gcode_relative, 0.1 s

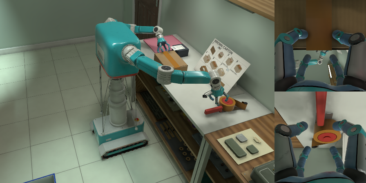R 468 -704 117, 43 -2 -90, 67 68 30, 67, tips 0 -40 123, 40 0 123, 0 40 123, -40 0 123. L 448 12 103, -6 -82 -57, 74 35 -58, 66, tips 0 40 123, 40 0 123, 0 -39 124, -40 0 123. Base. Camera -514 -1600 1112, 32 72 -61, 92 -39 2

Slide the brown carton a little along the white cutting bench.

T1 G91 G1 X0.0 Y0.0 Z0.0 A0.0 B0.0 C0.0 S66.4
T2 G91 G1 X-0.6 Y-5.6 Z-0.2 A0.0 B0.3 C0.1 S66.4
